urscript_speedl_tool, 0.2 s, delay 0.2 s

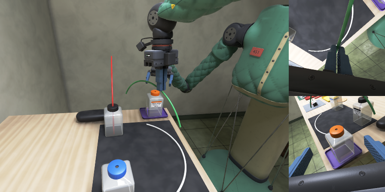R 86 279 752, -21 34 -92, -98 0 22, 110. L 67 196 486, 7 99 -13, 78 3 62, 5. Camera 420, 2 43 90, 100 -5 0

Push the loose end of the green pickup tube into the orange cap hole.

speedl(in_tool([0.001, -0.001, -0.002, 0.00, 0.00, 0.00]), a=5) # right
rq_move(0) # right
speedl(in_tool([0.187, 0.128, -0.098, -0.02, 0.66, -0.25]), a=5) # left
rq_move(255) # left
